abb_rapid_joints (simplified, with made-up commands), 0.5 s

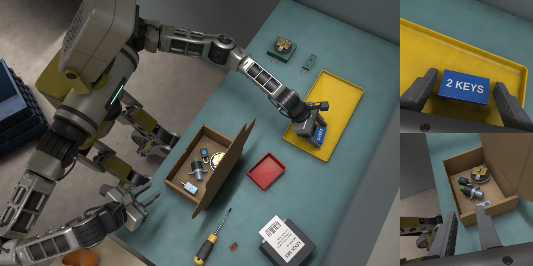R joints -16 82 37 129 -52 66 -35, 335 -213 199, 26 77 -59, 95 -31 0, 26. L joints 74 25 -71 51 -132 50 33, 738 234 22, 71 2 -70, 2 -100 0, 77. Torso joints 292. Base. Camera 577 -351 1099, -19 36 -91, 91 41 -3
T_ROB_R: MoveAbsJ [-15.6,82.2,37.5,129.4,-52.0,66.0,-35.1], v10, fine, tool0;
T_ROB_R: g_MoveTo 25.9;
T_ROB_L: MoveAbsJ [73.9,24.5,-70.5,50.8,-132.5,50.3,33.4], v10, fine, tool0;
T_ROB_L: g_MoveTo 76.9;
Set_torso [291.6];
Set_base [0.0,0.0,0.0];

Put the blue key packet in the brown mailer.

T_ROB_L: MoveAbsJ [73.9,24.5,-70.6,50.8,-132.5,50.4,33.5], v10, fine, tool0;
T_ROB_L: g_MoveTo 70.9;
Set_base [-0.2,0.0,0.0];
